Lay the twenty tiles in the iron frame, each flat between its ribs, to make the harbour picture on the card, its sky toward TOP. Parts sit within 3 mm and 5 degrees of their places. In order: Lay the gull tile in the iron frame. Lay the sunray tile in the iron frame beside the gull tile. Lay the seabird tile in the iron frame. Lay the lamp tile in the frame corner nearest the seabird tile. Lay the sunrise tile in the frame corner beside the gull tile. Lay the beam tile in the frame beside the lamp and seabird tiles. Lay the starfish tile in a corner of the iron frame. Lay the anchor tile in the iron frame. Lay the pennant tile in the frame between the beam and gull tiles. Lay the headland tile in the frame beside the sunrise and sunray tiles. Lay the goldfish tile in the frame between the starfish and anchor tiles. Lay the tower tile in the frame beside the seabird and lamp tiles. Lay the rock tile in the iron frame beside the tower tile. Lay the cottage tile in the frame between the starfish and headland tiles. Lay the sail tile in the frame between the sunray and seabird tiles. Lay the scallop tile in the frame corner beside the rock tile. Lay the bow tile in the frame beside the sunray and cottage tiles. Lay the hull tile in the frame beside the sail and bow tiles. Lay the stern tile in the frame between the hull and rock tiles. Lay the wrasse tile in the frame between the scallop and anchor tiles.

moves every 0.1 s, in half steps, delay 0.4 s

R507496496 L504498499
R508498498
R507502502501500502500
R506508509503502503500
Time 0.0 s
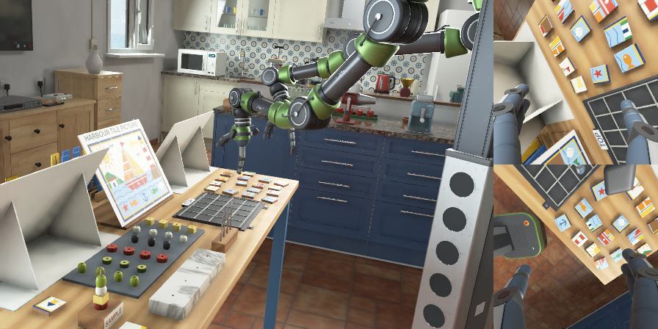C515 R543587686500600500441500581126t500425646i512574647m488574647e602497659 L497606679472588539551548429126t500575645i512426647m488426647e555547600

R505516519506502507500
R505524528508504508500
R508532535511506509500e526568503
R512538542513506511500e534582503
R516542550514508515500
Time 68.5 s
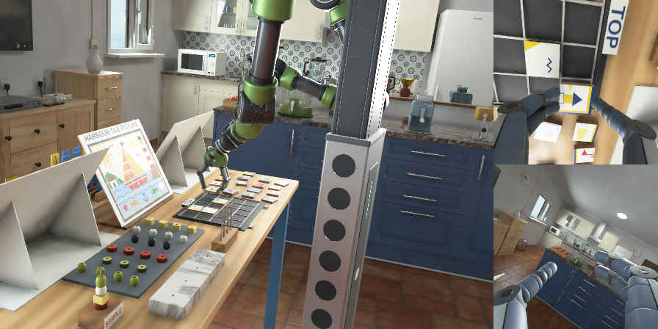C515 R517524719502484599582443489054t500464645i512535647m488535647e608537627 L482633665494600502405493530045t500532645i512470646m488470646e512543581

L500524500i500502500m500502500
Lt500499500i500501500m500501500
L500506498t500501500i500499500m500499500
Lt500503500i500498500m500498500
Lt500504500i500496500m500496500
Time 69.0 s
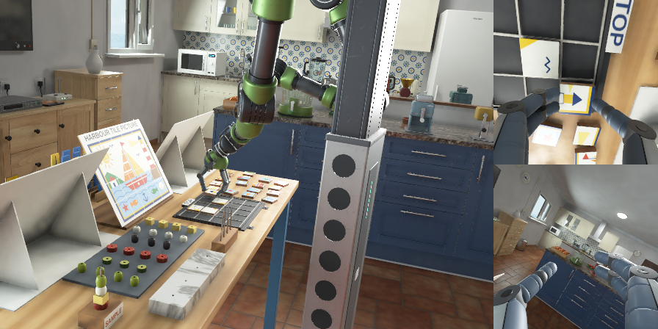C515 R517524719502484599582443489054t500464645i512535647m488535647e608537627 L483636666494600503405493531045t500532645i512470646m488470646e512542582

Lt500503500
hold
Li500497500
hold
hold
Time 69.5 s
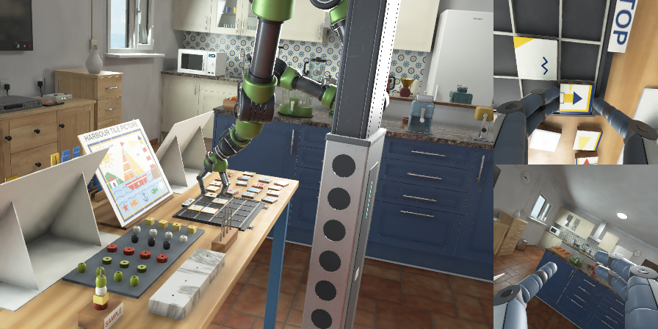C515 R517524719502484599582443489054t500464645i512535647m488535647e608537627 L482638666494600503405493531049t500534645i512469646m488468646e512542584

Li500498500 E492500
E468500
E435500
E407500
E393500
E399500
E424500
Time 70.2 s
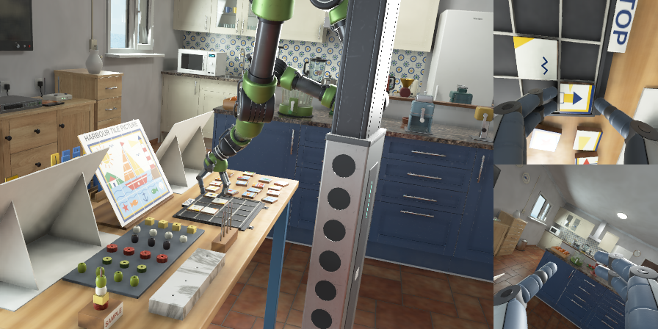C515 R517524719502484599582443489054t500464645i512535647m488535647e608537627 L482638666494600503405493531053t500536645i512465646m488466646e512542584

hold
hold
Li500500501m500499500
hold
hold
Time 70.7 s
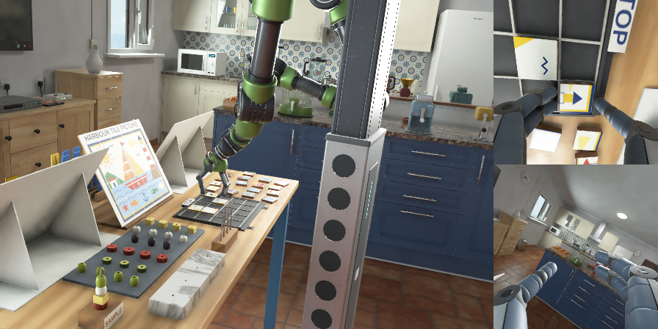C515 R517524719502484599582443489054t500464645i512535647m488535647e608537627 L482638666494600503405493531053t500536645i512465646m488466646e512542584

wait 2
R495514497489500496500 L500486497
R490532498474502491500 L500470497503500500500
R485560498453502483500 L496454496514502501500
R485586498433500476500 L491446490527504503500
R490614495415494471500 L469426471539500505500
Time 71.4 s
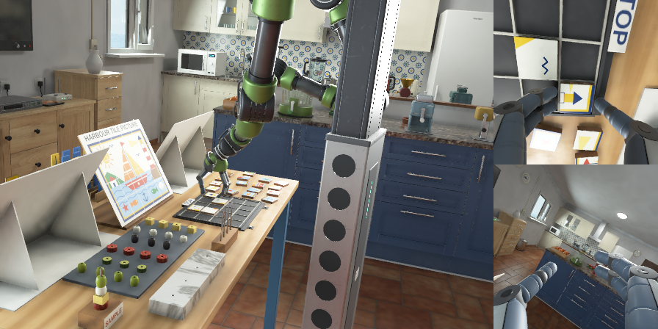C515 R517524719502484599582443489054t500464645i512535647m488535647e608537627 L483638666494600503405493531053t500536645i512466647m488466646e512542584

R499634493401488467500 L446408451546496507500
R513646491397482468500 L426394432548488509500
R526648490398478473500 L414392418542484511500
R540648488402476477500 L411394411536478511500
R553646488409476482500 L411396405531476510500
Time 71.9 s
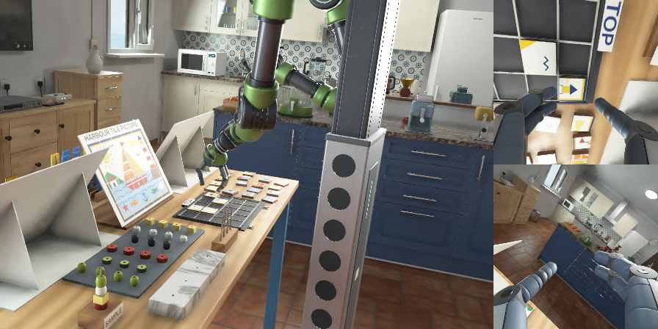C515 R515539719503520598573433511054t500464645i512535647m488535647e599542629 L481629665493599515406488531053t500536645i512465647m488466646e513546570

R563646487421478490500 L414400400526474512500
R569646484434482495500 L417402394522472513500
R572646479446486500500 L423404389520470514500
R572644473456488502500 L429404384519468513500
R573646470462488499500 L435406378518466514500
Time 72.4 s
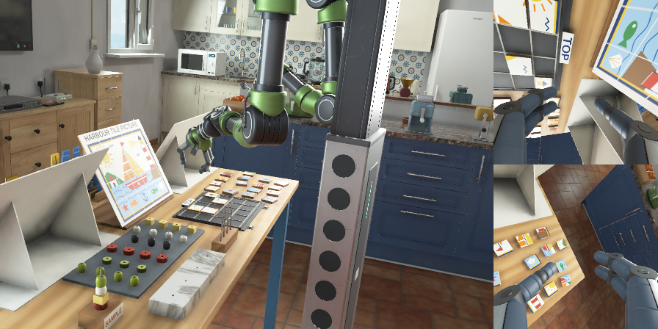C515 R520573717501579561553448567054t500464645i512535647m488535647e578547629 L463606649483589542404476514054t500536645i512465647m488466646e518549542

R570646470465486496500 L438406376516466512500
R563642474468486494500 L445408372513466512500
R554634476469486492500 L451408369512464513500
R538610482475488493500 L460410367510462515500
R525582489482492495500 L467410366509462513500
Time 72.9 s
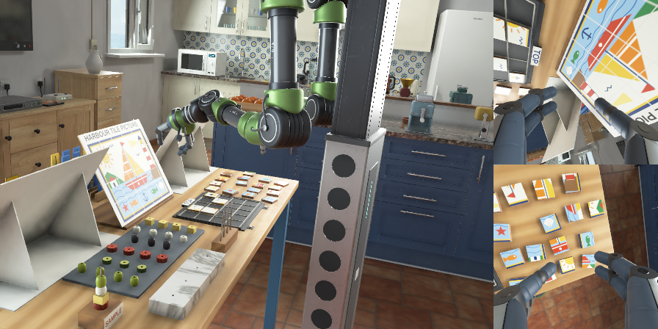C515 R535605712497597524543480588054t500464645i512535647m488535647e570548632 L446586626466580550406467489054t500536645i512465647m488466646e529546528

R512546492489496496500 L475414370508462512500
L482420377508464512500
R501504499 L491436399506470510500
L495454425504478507500
L497474457
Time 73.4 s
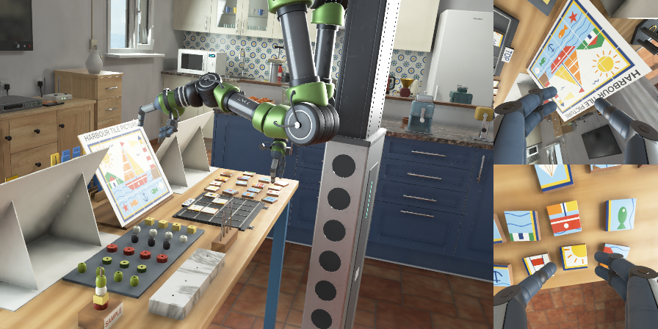C515 R545631707499600504535496594054t500464645i512535647m488535647e567549641 L436568601449572546414462465054t500536645i512465647m488466646e544542522

L498488480500494503500
hold
hold
hold
hold
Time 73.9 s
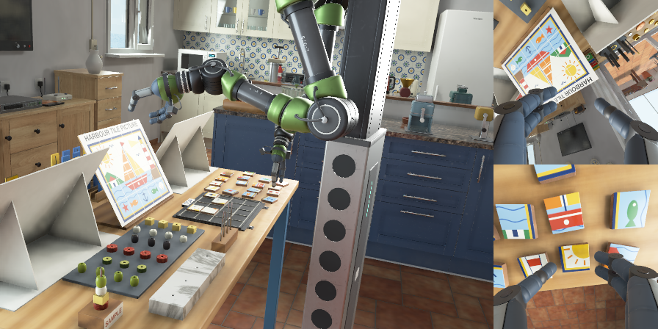C515 R546635707501600501534499594054t500464645i512535647m488535647e566549643 L433553578435566537427459445054t500536645i512465647m488466646e555538524

hold
hold
R499500499
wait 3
R500512500
R500524500501498501500
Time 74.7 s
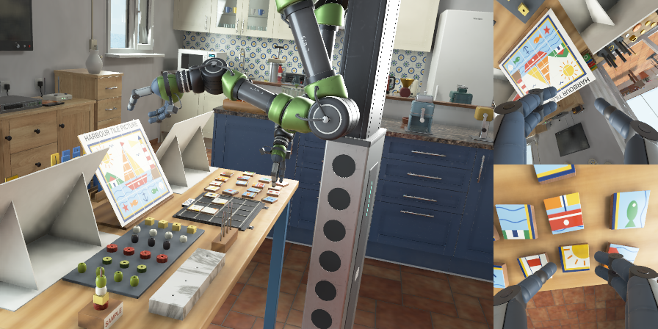C515 R546635707501600501534499594054t500464645i512535647m488535647e566549643 L433553577434566536428458445054t500536645i512465647m488466646e555538524

R500528500
R500526500
R500516500
hold
hold
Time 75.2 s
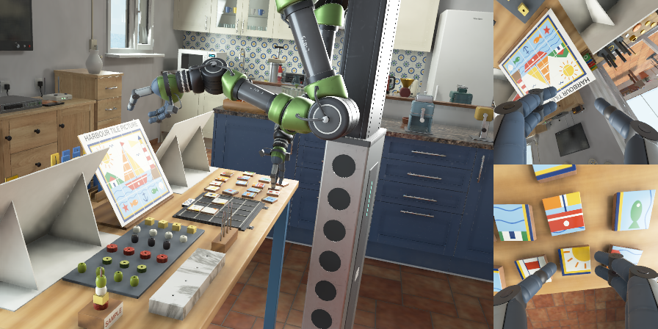C515 R546638707500600501533499594054t500464645i512535647m488535647e566549644 L433553577434566536428458445054t500536645i512465647m488466646e555538524

Rt500504500i500496500m500496500
Rt500505500i500495500m500495500
Ri500495500
Rt500505500i500496500m500496500
Rt500502500i500499500m500499500
Rt500505499i500497499m500497499
